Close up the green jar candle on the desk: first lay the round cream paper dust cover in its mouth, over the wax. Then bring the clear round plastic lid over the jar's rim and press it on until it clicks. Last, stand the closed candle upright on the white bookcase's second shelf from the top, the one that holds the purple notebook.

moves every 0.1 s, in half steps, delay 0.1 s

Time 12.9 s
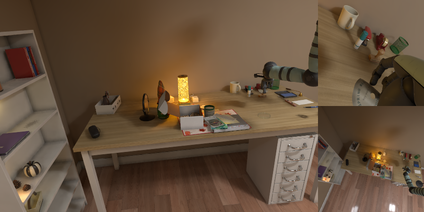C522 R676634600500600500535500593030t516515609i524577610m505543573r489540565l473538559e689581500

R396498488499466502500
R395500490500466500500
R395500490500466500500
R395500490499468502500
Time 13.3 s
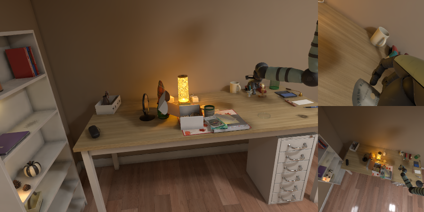C522 R650634597501600500506500600030t516515609i524577610m505543573r489540565l473538559e687581501

R396500488499470502500
R396500488501470503500
R395502490501470503500
R395502490499472502500
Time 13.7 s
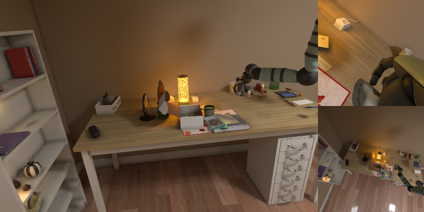C522 R626634594500600500483500599030t516515609i524577610m505543573r489540565l473538559e682581505

R393500489499472502500
R396502488500474500500
R396504488500474500500
R395504490499476502500
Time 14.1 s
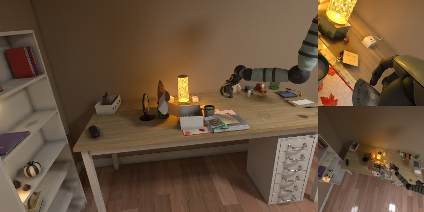C522 R603635592501600500463500593030t516515609i524577610m505543573r489540565l473538559e672578511

R397504489499478502500
R408504490499480502500
R424504492500484500500
R445504495502488501500
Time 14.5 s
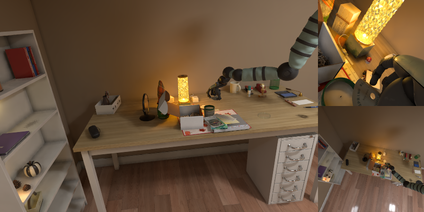C522 R585636590501600500451501587030t516515609i524577610m505543573r489540565l473538559e663575515

R458502496501492503500
R481502498499496502500
hold
hold
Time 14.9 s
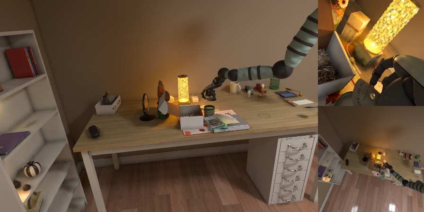C522 R577636589500600500446500584030t516515609i524577610m505543573r489540565l473538559e658573518

R500500500
R500502500
R503514497
R506528496
R506538496
